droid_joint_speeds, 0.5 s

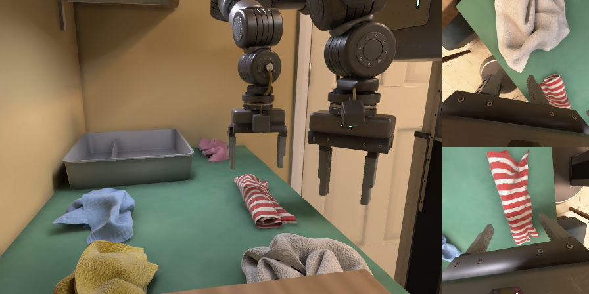R joints 88 -3 -115 98 -66 -5 105, 425 0 96, 0 0 -100, -100 8 0, 96. L joints 94 33 -125 133 -62 -19 50, 354 241 117, 0 0 -100, 71 -70 0, 51. Torso joints 788. Base. Camera 623 668 301, -17 -96 -24, -99 17 0

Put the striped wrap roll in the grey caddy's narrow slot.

[0.00, 0.00, 0.00, -0.01, 0.00, 0.00, -0.01, 0.12, 0.16, 0.01, 0.04, 0.12, -0.05, 0.13, 0.11, 0.54, -0.058, 0.000, 0.000, 0.000]
